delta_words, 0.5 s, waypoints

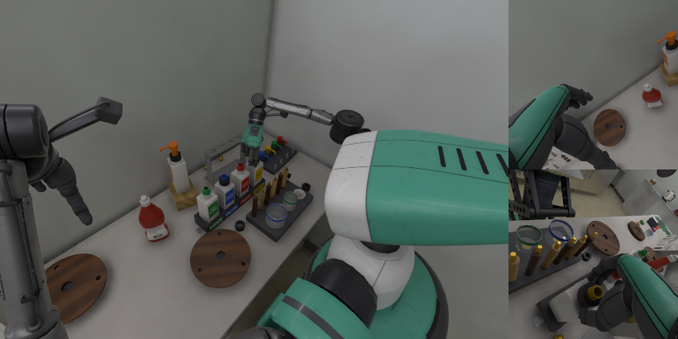R 44 620 717, 0 100 -1, -18 -1 -98, 46, tips 15 17 124, 23 78 126, 6 78 125, -10 40 66, -21 39 60. L -289 328 254, 1 100 1, 74 0 -67, 96, tips 15 12 123, 21 -106 124, 4 -106 125, -13 -107 122, -28 -104 102. Base. Camera 800, 5 69 72, 100 -7 0

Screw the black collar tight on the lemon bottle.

R right 1 away 1 tipaway 0 close 10t500505500i500494499m500496500l500500500 L right 1 B500500500
